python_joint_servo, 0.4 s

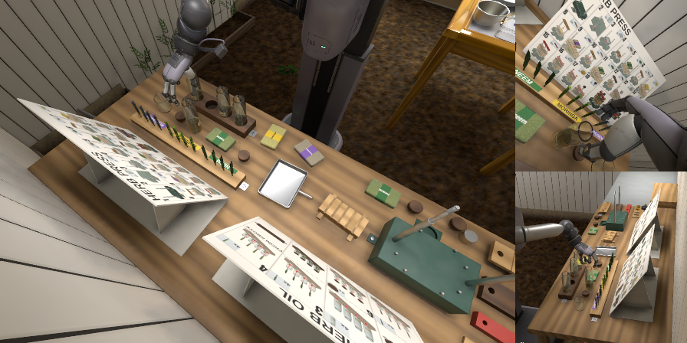R joints 132 51 54 104 81 64 -117, 551 -188 151, -1 0 -100, 98 -18 -1, 52, tips 12 7 104, 20 71 106, 5 72 106, -9 34 55. Torso joints 660. Base. Camera 863 277 652, -40 -28 -87, -58 82 0
arm.servo_j([2.307, 0.898, 0.944, 1.821, 1.420, 1.115, -2.039])
arm.gripper.move(0.052)
arm.move_thumb(0.012, 0.007, 0.104)
arm.move_index(0.020, 0.071, 0.106)
arm.move_middle(0.005, 0.072, 0.106)
arm.move_ring(-0.009, 0.034, 0.055)
torso.move(0.660)
base.move(0.000, 0.000, 0.000)

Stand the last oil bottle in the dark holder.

arm.servo_j([2.296, 0.901, 0.939, 1.826, 1.405, 1.095, -2.031])
arm.gripper.move(0.053)
arm.move_thumb(0.013, 0.006, 0.104)
